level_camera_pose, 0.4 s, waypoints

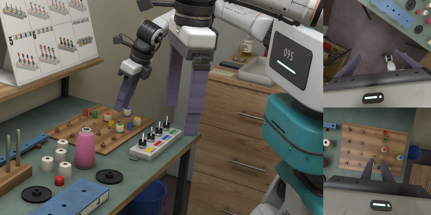R -61 608 1574, -25 96 13, 44 0 90, 29. L 73 354 908, 0 100 0, -23 0 97, 128. Camera 696, 4 36 93, 99 -11 0
R485652644475596513544500590029 L518588477500600500477500597128

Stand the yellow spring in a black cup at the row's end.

R478660644469594515544500590029
